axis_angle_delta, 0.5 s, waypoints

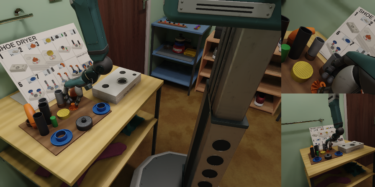R 522 47 43, 16 14 -98, 98 -11 15, 19, tips 15 30 125, 24 63 125, 6 64 125. Base. Camera 104 637 577, 15 -79 -59, -98 -20 2

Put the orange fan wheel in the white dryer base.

position: 0.1 0.0 -1.0; rotation: 0.94 0.27 0.20 0.2; gripper: 0.5; thumb: -0.1 0.5 0.0; index: 0.0 -0.8 0.0; middle: 0.0 -0.5 0.0
